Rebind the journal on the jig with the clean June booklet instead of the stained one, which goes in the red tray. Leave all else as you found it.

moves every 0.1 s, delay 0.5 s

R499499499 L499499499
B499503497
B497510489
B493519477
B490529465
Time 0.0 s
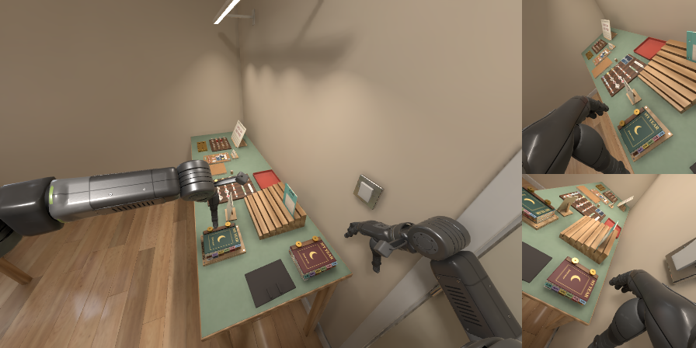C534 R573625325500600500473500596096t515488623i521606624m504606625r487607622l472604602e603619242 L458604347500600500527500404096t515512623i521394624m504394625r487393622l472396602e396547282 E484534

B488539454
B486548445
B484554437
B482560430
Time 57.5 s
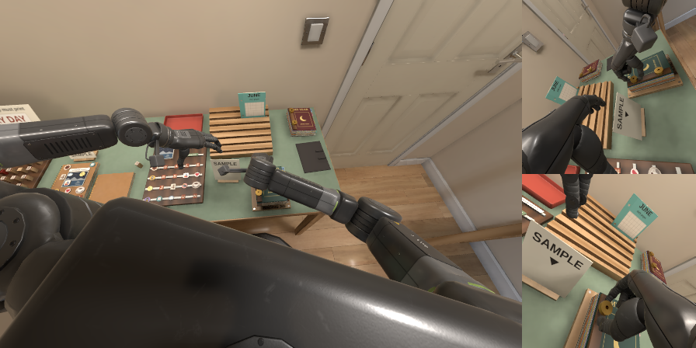C562 R492648326500600500505500600013t516527624i515567626m506543574r490541566l479539559e565609271 L444626329500600500413500450096t515523617i521383618m504382619r487382615l472385594e366550274 E517562

R502499499499444500500i502488497m500500497r500500497l501501498
R502499500499449500500m500500497l500500498
R502498500499454501500m500500497r500500497l500500498
R502498500500458501500m500500497r500500497l500500498
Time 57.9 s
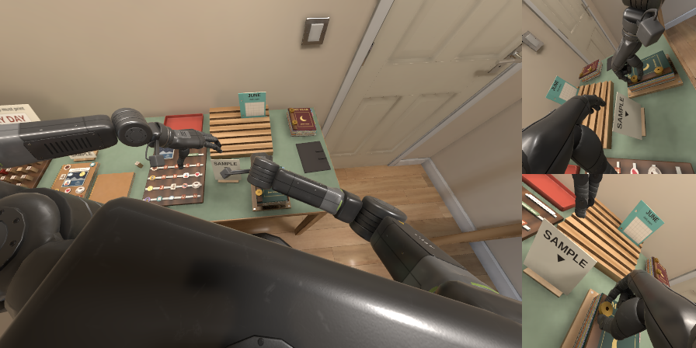C562 R493648326500600500487500599009t516529624i515564625m506543573r490541565l479539559e570607272 L445627329500600500413500450096t515523617i521383618m504382619r487382615l472385594e366550274 E517562

R502499500500458501500
R501499500499458500500m500500497r500501497l500501498
R501499500499456500500
R501498499499452501500m500500497l500501498
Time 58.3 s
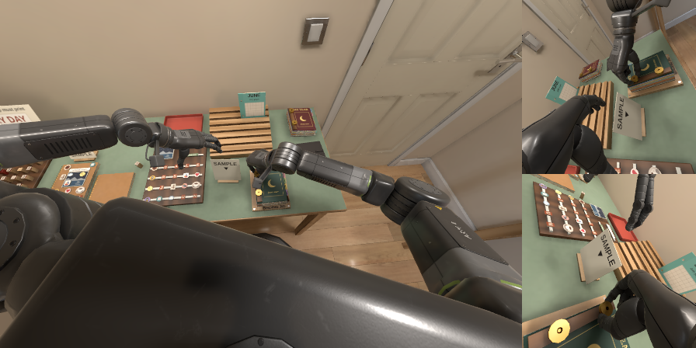C562 R492648326502600500421501561008t516530624i515563625m506544569r490540562l479540555e582593279 L444627329500600500413500450096t515523617i521383618m504382619r487382615l472385594e365550274 E517562

R501499499500448501500
R501499499500445500500m500501498r500501499l500501499
R500498499500454500500t500505499i501494498m500501500
R500497499500475500500t500501500i500501500m500500501r500500501l500500501
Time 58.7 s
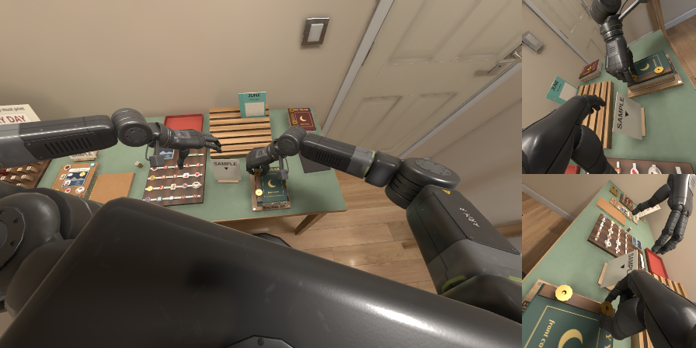C562 R493648326501600500401501513008t516530624i515564626m506544567r490540559l479540553e580585285 L444627329500600500413500450096t515523617i521383618m504382619r487382615l472385594e366550274 E517562

R502498499500505500500t500499500r500499501
R503498499501534499500t500499500i500502500e538506493
R503498499501550500500t500498500i500502500
R501498499500552501500t500497500i500503500
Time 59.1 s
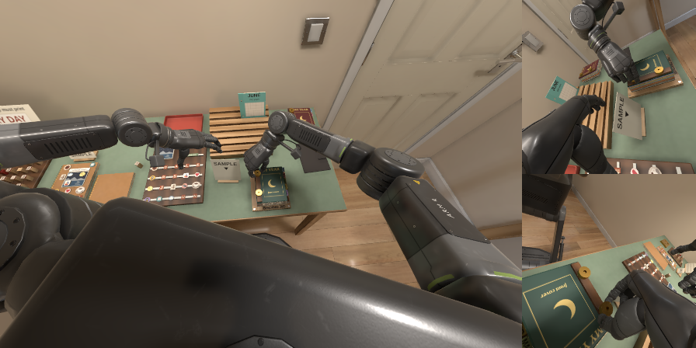C562 R493648326500600500422500438009t516530624i515563626m507544563r490541557l478541551e562583291 L444627329500600500413500450096t515523617i521383618m504382619r487382615l472385594e366550274 E517562

R500499499500550501500t500494500i500507500m500500502r500500502l501498502e540502486
R499499499500546500500i500507499m500500506r500499504l501499504
R499499498500543501500i500504499m500500506e522512484
R500499498500542501500i499500500m500500506l500500502e514523480
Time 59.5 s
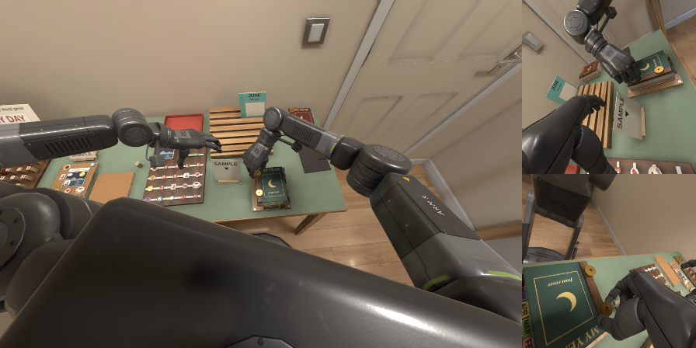C562 R493648326501600500422501437011t516528624i515565626m507544564r490541558l478541552e563583291 L445627329500600500413500450096t515523617i521383618m504382619r487382615l472385594e366550274 E517562

R501499498500543501500i500499500m500500505r500500502l500500502
R501498500501544500500t499499500i500499500r500500502
R501500500501547500500r500500502l500500502
R500499500501553500500r500500502l500500502
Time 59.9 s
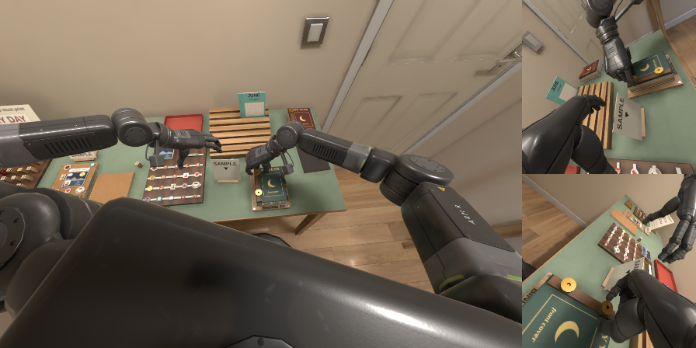C562 R493648326502600500400502503020t516523624i515572626m507544566r490541560l479540554e579584286 L444627329500600500413500450096t515523617i521383618m504382619r487382615l472385594e365550274 E517562

R500499500500557500500r500500502
R500500500500559500500r500500502l501499502
R501501500500545499500t500504500i500495500
R501501499500522499500i500490500
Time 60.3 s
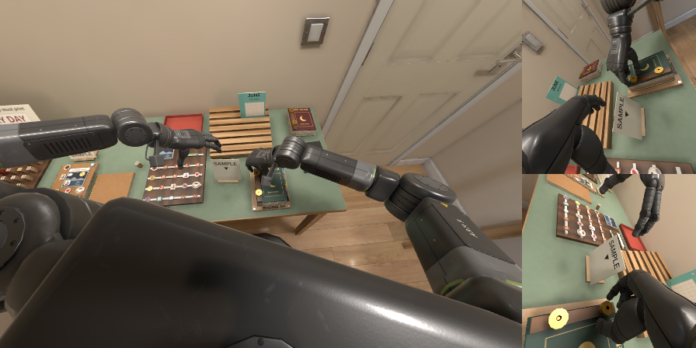C562 R493647326500600499415501553021t516522624i515573625m507544573r490540562l478540557e583594278 L444627329500600500413500450096t515523617i521383618m504382619r487382615l472385594e366550274 E517562

Rt500504500i500494500
Rt500504500i500495500
R502500499500500499500i500501500
R501500499t500503500i500501500
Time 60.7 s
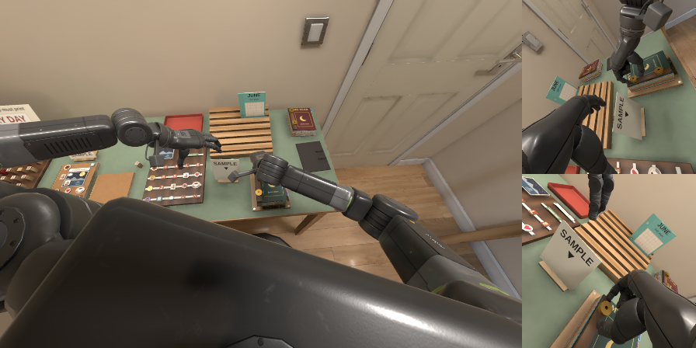C562 R492647326499600500486500599021t515522624i515573625m507544574r490540565l479540559e570608271 L444627329500600500413500450096t515523617i521383618m504382619r487382615l472385594e366550274 E517562

Rt500499500i500498500
Rt501503499i501493499m500500499r500500499l500500499
Rt501508498i502489497m500500497r500500497l500500497
Rt501510498i502488497
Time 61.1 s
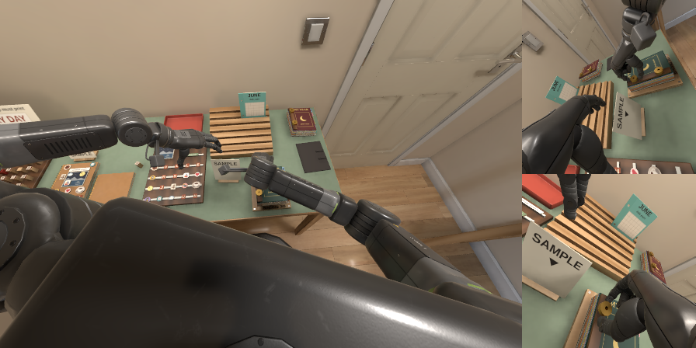C562 R493647326500600500505500600014t515526624i515566625m507544574r490540566l479539560e565610270 L445627329500600500413500450096t515523617i521383618m504382619r487382615l472385594e366550274 E517562

Ri501490497m500500497r500500497l501500497
Ri501490497m500500497r500500497l501501497
Rt500509498m500500497
R500499500500499500500m500500497r500500497l500500498
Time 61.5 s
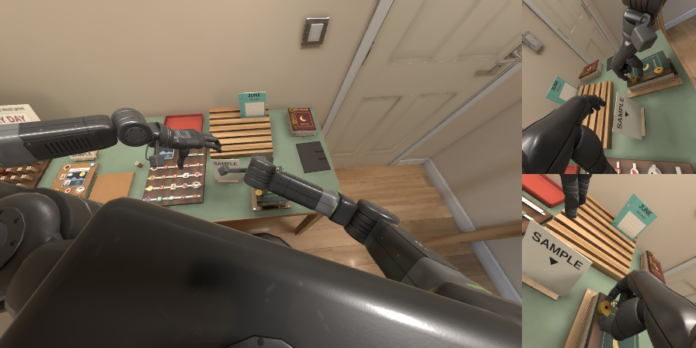C562 R493648326500600500505500600012t515528624i515566626m507544574r490540566l479539560e564610270 L444626329500600500413500450096t515523617i521383618m504382619r487382615l472385594e366550274 E517562

Rm500500497r499500497l500500498
hold
R501499499500486500500m500500497r500501498l500501498
R501499499500464500500e533483508
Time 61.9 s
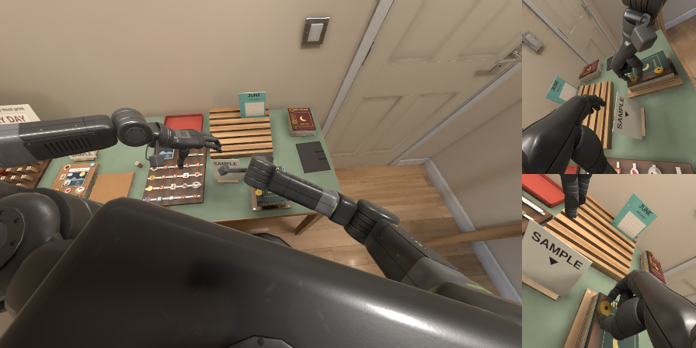C562 R493648326500600500505500600009t515530624i515563625m507544570r491540562l479539556e564610270 L444627329500600500413500450096t515523617i521383618m504382619r487382615l472385594e366550274 E517562

R502500499500448500500
R502500499499442501500m500501498r499501499l500501499
R502499499499445501500
R501499500499451501500
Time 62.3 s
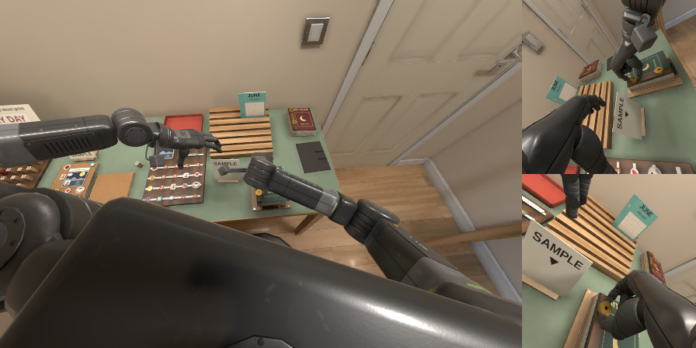C562 R493648326501600500504500600009t515530624i515563625m507544566r490540558l479540553e564610270 L444627329500600500413500450096t515523617i521383618m504382619r487382615l472385594e366550274 E517562

R501500500500456500500i502489497r500502499
R502500500500458500500
R502499500499458500500
R502499500499457501500
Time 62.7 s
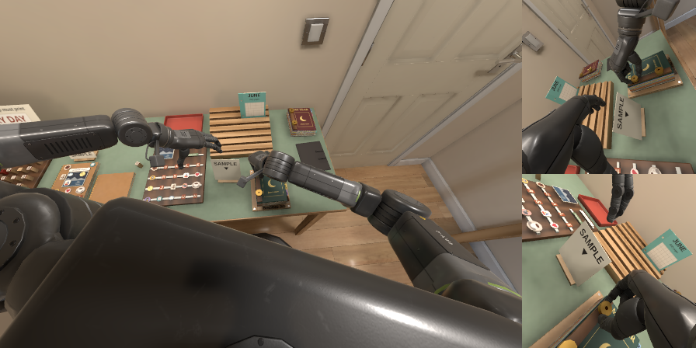C562 R493648326501600500453500588009t515530624i515563625m507544564r491541557l479541552e579601274 L444627329500600500413500450096t515523617i521383618m504382619r487382615l472385594e366550275 E517562

R501499499500454501500
R501499499500451501500
R501500499500447500500
R500500499500445500500t501507498i501490497
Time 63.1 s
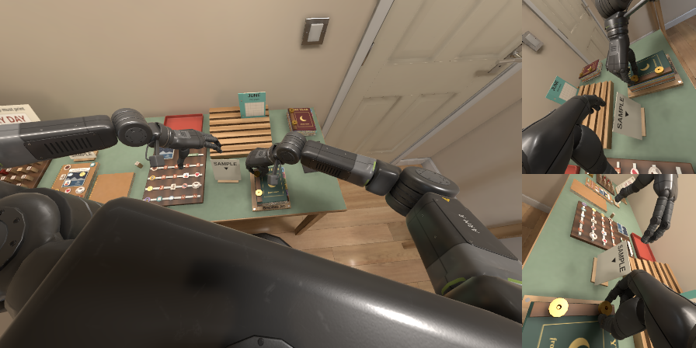C562 R492648326501600500407501538009t515530624i515564625m507545563r490542556l478541551e583588282 L444627329500600500413500450096t515523617i521383618m504382619r487382615l472385594e366550274 E517562

R501499498500461500500t500503499i500496499
R501498498t500499500i500501500
R503498499500514499500e516501498
R502498499500540500500t500499500i501502500
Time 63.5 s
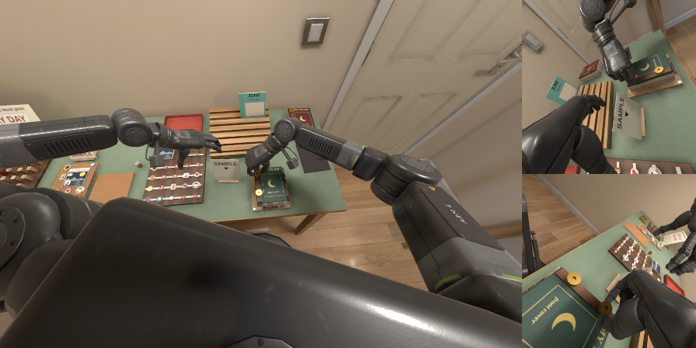C562 R493648326501600500406501467009t515530624i516564625m507545563r490543556l478541551e572586288 L444627329500600500413500450096t515523617i521383618m504382619r487382615l472385594e366550274 E517562

R503499499501552500500t500498500i500502500
R501498499501554501500t500495500i500505500m500500501e548505484
R500499499501551501500t500494500i500506500m500499505r500498503l500499504
R499498500500545501500i500506500m500498507r500498506l500499503e528503487
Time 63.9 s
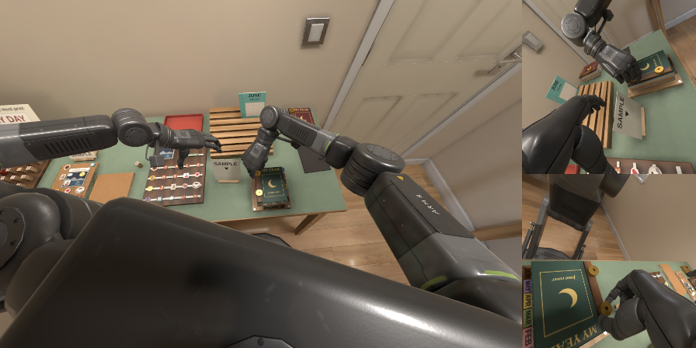C562 R493648326500600500436500423010t515529624i515564625m507545563r490543556l478541551e556583292 L445627329500600500413500450096t515523617i521383618m504382619r487382615l472385594e366550274 E517562

R499499499500541501500i500502500m499498508r500499504l501497504
R500499499500540501500m499500506r500500502l501499504
R501499498500541501500r500500502l501499504e505519485
R501499499500543501500
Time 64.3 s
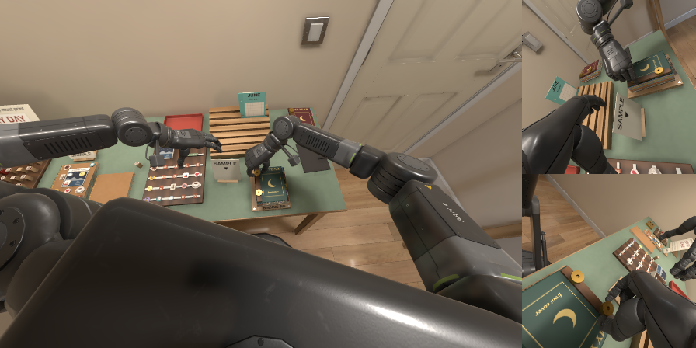C562 R493647326502600500406502467014t515527624i516567625m507545563r490543556l478541551e574585287 L445626329500600500413500450096t515523617i521383618m504382619r487382615l472385594e365550274 E517562

R500499500501548500500m500500502r500500502l500500502
R500499500501554499500r500500502
R500499500501558500500r500500502e461534486
R501499500501558500500t500501500i499499500r500499503
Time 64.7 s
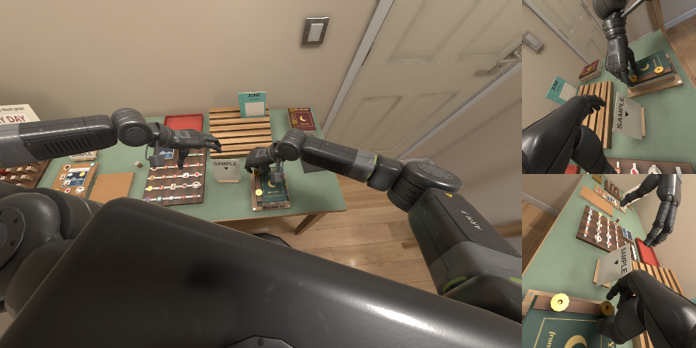C562 R493647326501600500407501536021t515522624i516573625m506543572r490541561l479539556e583587282 L444627329500600500413500450096t515523617i521383618m504382619r487382615l472385594e366550274 E517562

R501500500500540500500t500504500i499493500
R501501499500517499500i500495500
Rt500504500i500494500
Rt500503500i500495500
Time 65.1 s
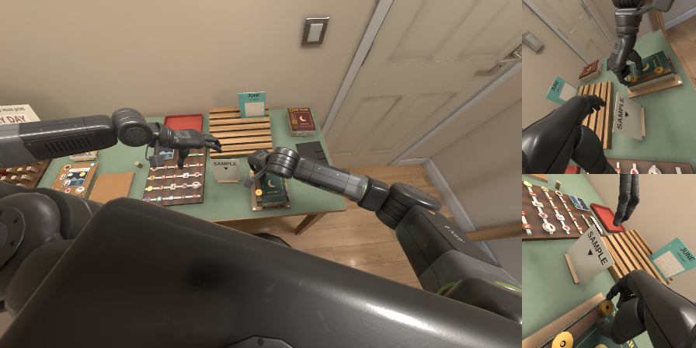C562 R492648326500600500450500587021t515522624i516573625m506543574r490541564l479539559e578600275 L444627329500600500413500450096t515523617i521383618m504382619r487382615l472385594e365550274 E517562

Rt500503500i500495500
Rt500503501i500499500
R501500500499499500500t500501500i500498499
R501500500499482500500t500502499i501494498m500500499r500500499e517491505
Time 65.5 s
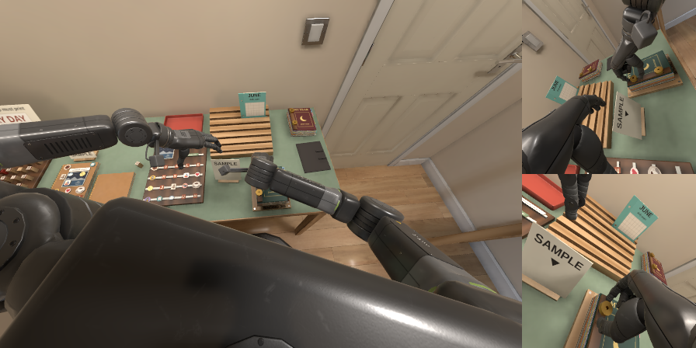C562 R493647326499600500504500600017t515524624i515569626m506543574r490540566l479539559e566608272 L444627329500600500413500450096t515523617i521383618m504382619r487382615l472385594e366550274 E517562

R501500500499459500500t500507498i501489497m500500497r500500497l500501498
R502500500500446500500t501510497i502487497l501500497
R501499499500442501500i502489497m500500497r500500497l501501497e536465516
R501499499499447501500m500500497r500500497l501501498
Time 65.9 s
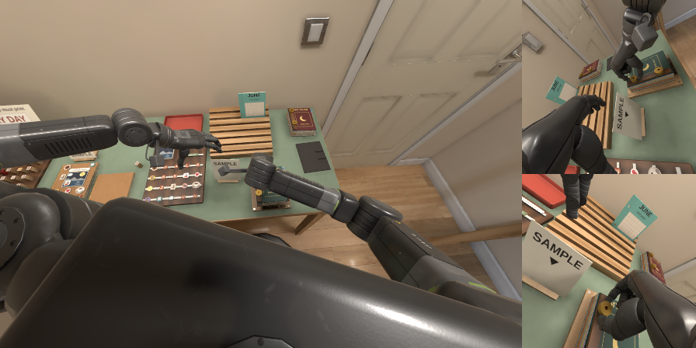C562 R493648326500600501504499600011t515528624i515565626m506543574r490540566l479539559e566608272 L444627329500600500413500450096t515523617i521383618m504382619r487382615l472385594e366550274 E517562

R501499499499454501500t500509498i502489497m500500497r500500497l500500498
R501499499499457501500m500500497r500500497l500500498
R502499500500459501500m500500497r500500497l500500498
R502499500500459501500
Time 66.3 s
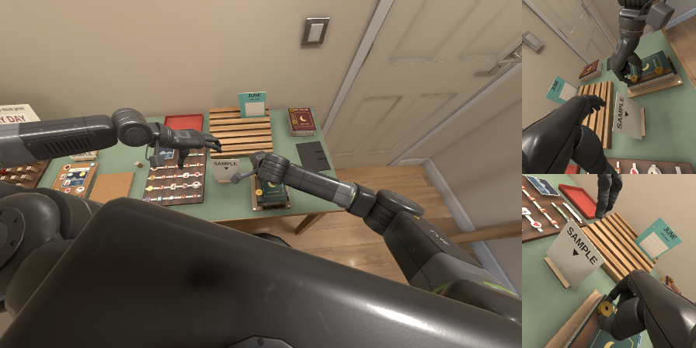C562 R493648326501600499468501595009t515529624i515563625m506543573r490540565l478539558e577602274 L445627329500600500413500450096t515523617i521383618m504382619r487382615l472385594e366550274 E517562

R502500499500459501500m500500497r500501497l500501498
R501499499499455500500
R500499499499451500500m500500497l500501498
R500500499500447500500m500501498r499501499
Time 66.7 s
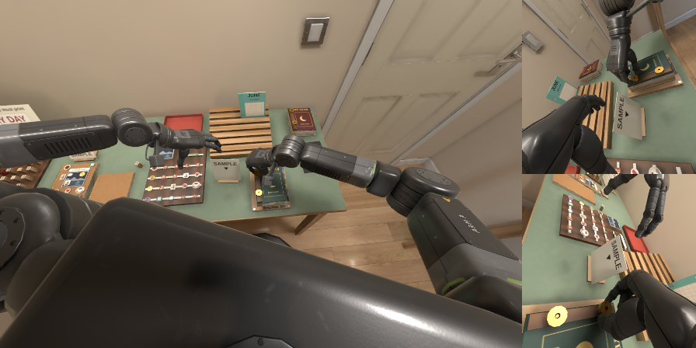C562 R493648326501600499410501543009t516529624i516563625m506544569r490540561l479540555e583588282 L444627329500600500413500450096t515523617i521383618m504382619r487382615l472385594e366550274 E517562

R501499499500446501500t500507498i501490497
R501498499500460501500t500503499i500496499m500500501r500501500
R501498499500483500500t500499500i500501500r501499501l500500501
R502499499500514499500i500502500e516500497
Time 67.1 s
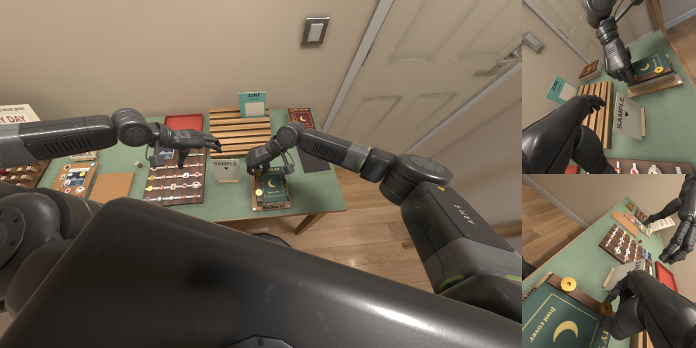C562 R493648326501600500401501485009t516530624i516563625m506544565r490540557l478541552e576585287 L444627329500600500413500450096t515523617i521383618m504382619r487382615l472385594e366550274 E517562

R502498499500540499500t500499500i500502500
R503498499500552500500t500498500i500502500
R501498499501552501500t500495500i500505500m500500501e548505485
R500499499501549500500t500495500i500507500m500498503r499500503l500500502
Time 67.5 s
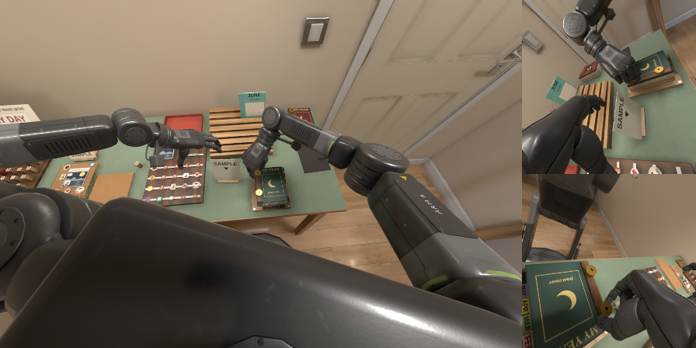C562 R493648326500600499434499425010t516529624i515563625m506544563r490541557l478541551e557582292 L444627329500600500413500450096t515523617i521383618m504382619r487382615l472385594e366550274 E517562

R500499499500545500500t500496500i500506499m500500506r499499504l501497503e529503487
R499499498500543501500i500503500m500500506r499500506l501498504e520516482
R500499498500542501500i499500500m500501506r500501504l500499502
R501498499501542501500r500501503l500500502e504523483
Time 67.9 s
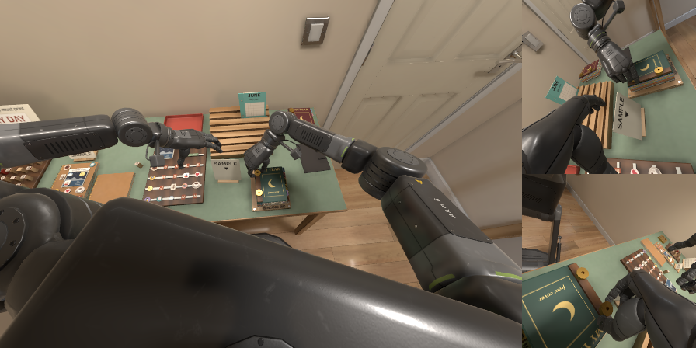C562 R493648326501600499413501450012t516528624i515566626m506544565r491540558l478541552e569584289 L445627329500600500413500450096t515523617i521383618m504382619r487382615l472385594e366550274 E517562

R501499500501542500500i500499500r500500502l500500502
R500499500500548500500m500500501r500500502
R500499500500554500500l500500502
R500499500501558499500
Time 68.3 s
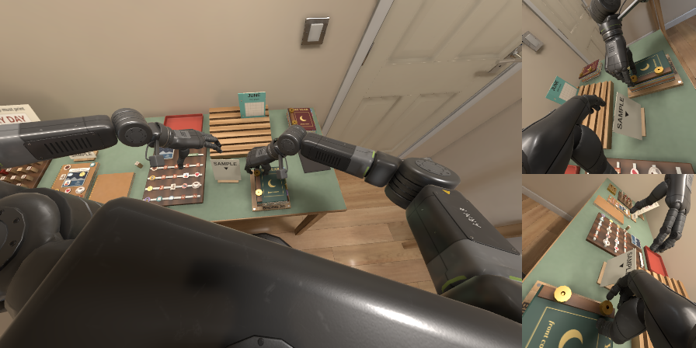C562 R493648326501600499403501523021t515522624i515573625m506543570r490539562l479539555e582587283 L444627329500600500413500450096t515523617i521383618m504382619r487382615l472385594e366550274 E517562

R500500500501558499500t500501500i500498500e452527490
R501500500500541499500t500504500i500495500l501500501
R501501499500518499500
R502501500500504499500t500503500i500495500
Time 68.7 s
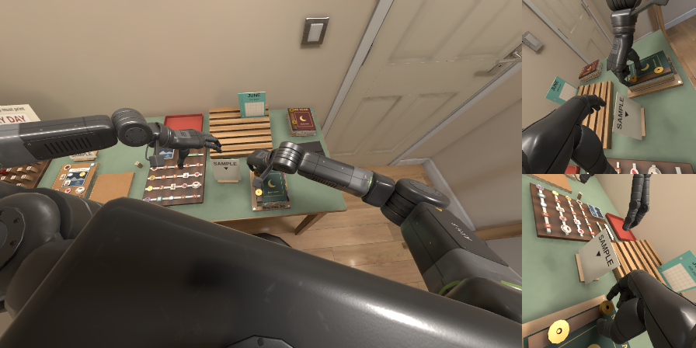C562 R492648326500600499434501575021t515522624i515573625m506543574r490540565l478539558e581597276 L444627329500600500413500450096t515523617i521383618m504382619r487382615l472385594e365550274 E517562

Rt500503500i500495500
Ri500495500
Rt500503500
Rt500503500
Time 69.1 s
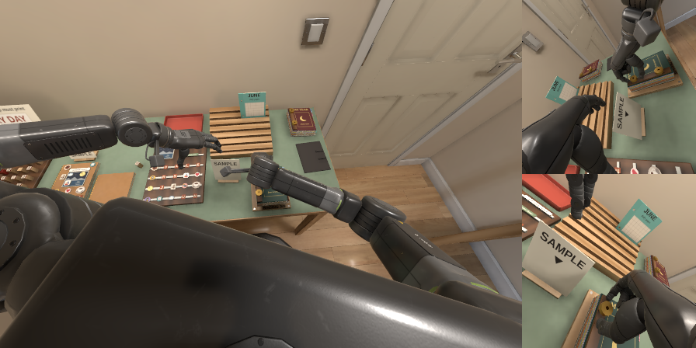C562 R492648326499600500502500600019t515523624i515571625m506543574r490540566l478539559e566609272 L444627329500600500413500450096t515523617i521383618m504382619r487382615l472385594e366550275 E517562

Rt500502500i500496499
Rt500505499i501491498m500500498r500500498l500500498
Rt501509497i502487496m500500497r500500497
Ri502489496m500500497l501500497
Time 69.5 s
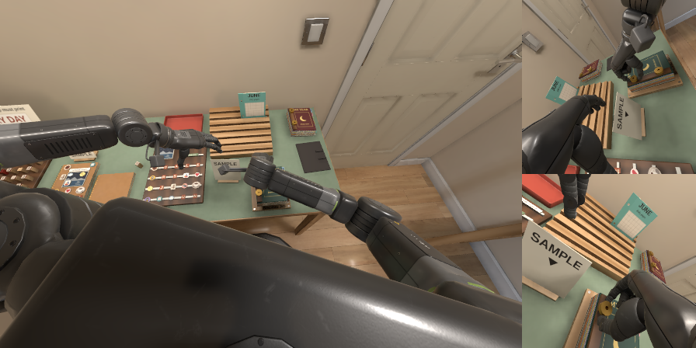C562 R493648326500600500506500600012t516527624i515565626m506543574r490540566l479539560e565609271 L444627329500600500413500450096t515523617i521383618m504382619r487382615l472385594e366550275 E517562

Rt501511497i502488496m500500497r500500497
Ri501489497m500500497r500500497l501501497
R501499499500498500500m500500497
R501499499500481500500m500500497r500500497l500500498
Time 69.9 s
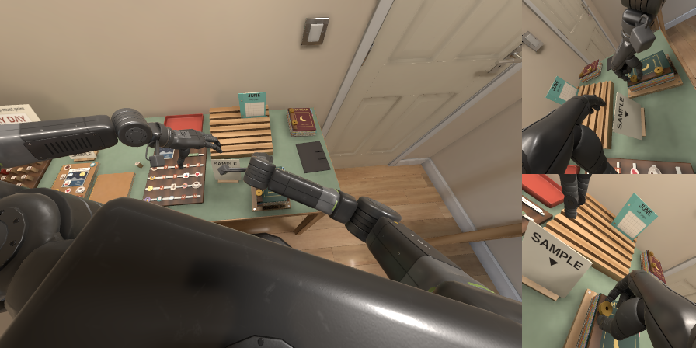C562 R493648326500600500506500600010t515528624i515563626m506543573r490540566l479539559e565609271 L444627329500600500413500450096t515523617i521383618m504382619r487382615l472385594e366550274 E517562

R501499499500459500500m500500497l500500498
R502500499499446500500m500500497r500501497l500500498e542473512
R502500499499443501500
R502500499499447501500i502488496m500501498r500501498l500501498
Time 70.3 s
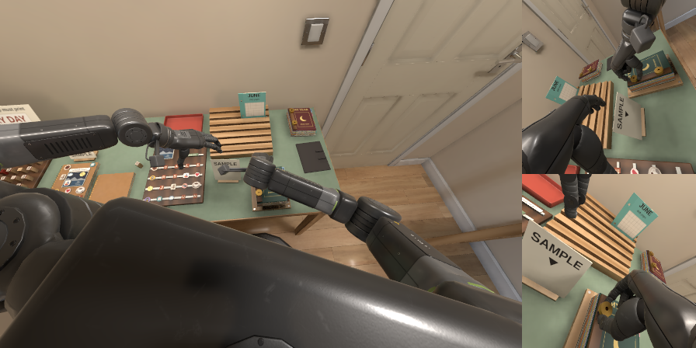C562 R493648326500600500506500600009t516529624i516562625m507544569r490540562l479539556e565609271 L444627329500600500413500450096t515523617i521383618m504382619r487382615l472385594e366550274 E517562

R501499499500452501500
R501499500500456501500
R502499500499458501500t500510498m500501499r499501499l500501499
R502499500499458500500
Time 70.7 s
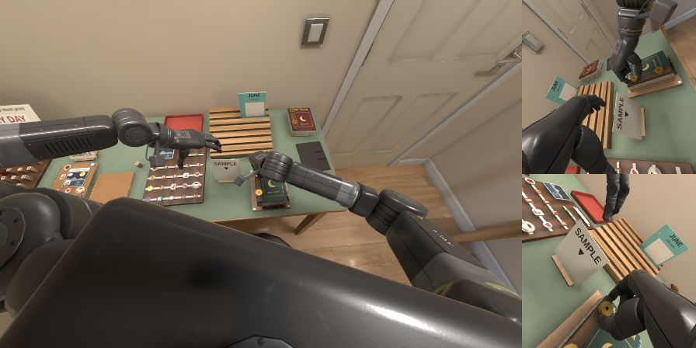C562 R492648326501600500450501586009t516529624i515563625m507544565r490541558l479540553e576603274 L444627329500600500413500450096t515523617i521383618m504382619r487382615l472385594e366550275 E517562

R502499500500457500500
R501499500500454501500
R501499499499450501500
R500500499500446501500
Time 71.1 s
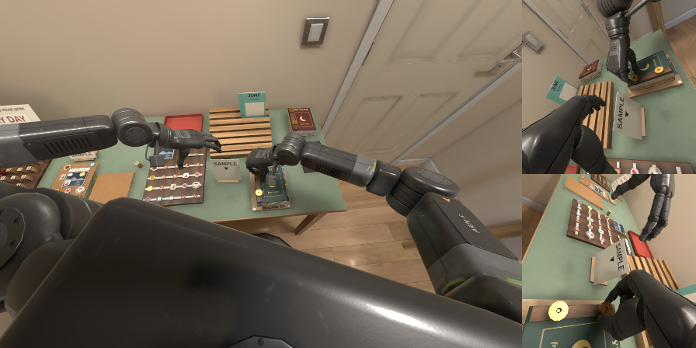C562 R492648326501600500406501535009t516529624i515562625m507545564r490541557l479541551e583589281 L444627329500600500413500450096t515523617i521383618m504382619r487382615l472385594e366550274 E517562

R500499499500447501500
R501497499500465500500
R501496499500485499500
hold
